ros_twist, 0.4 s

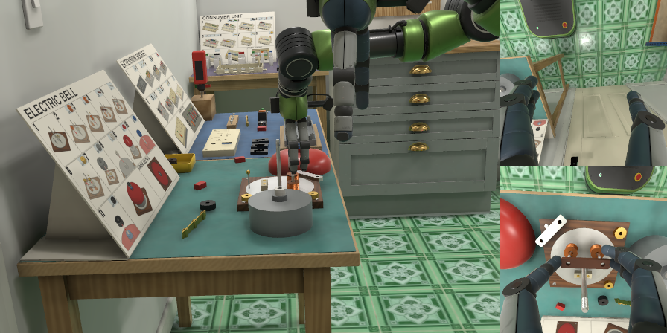R 463 -250 897, -1 2 -100, -13 99 2, 63, tips 0 -41 145, 12 34 147, -12 45 147. L 411 290 1114, 0 0 -100, 17 98 0, 126, tips 0 75 145, 12 -74 147, -12 -74 147. Base. Camera 479 930 1255, 6 -95 -30, -100 -5 -6

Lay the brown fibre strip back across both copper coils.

right_twist: {linear: {x: -0.001, y: -0.001, z: -0.020}, angular: {x: -0.01, y: -0.01, z: 0.01}}
right_gripper: {position: 0.048}
right_thumb: {thumb_x: 0.000, thumb_y: 0.018, thumb_z: -0.003}
right_index: {index_x: 0.000, index_y: -0.011, index_z: -0.003}
right_middle: {middle_x: 0.000, middle_y: -0.016, middle_z: -0.002}
left_twist: {linear: {x: 0.000, y: 0.000, z: 0.000}, angular: {x: 0.00, y: 0.00, z: 0.00}}
left_gripper: {position: 0.126}
left_thumb: {thumb_x: 0.000, thumb_y: 0.000, thumb_z: 0.000}
left_index: {index_x: 0.000, index_y: 0.000, index_z: 0.000}
left_middle: {middle_x: 0.000, middle_y: 0.000, middle_z: 0.000}
cmd_vel: {linear: {x: 0.000, y: 0.000}, angular: {z: 0.000}}
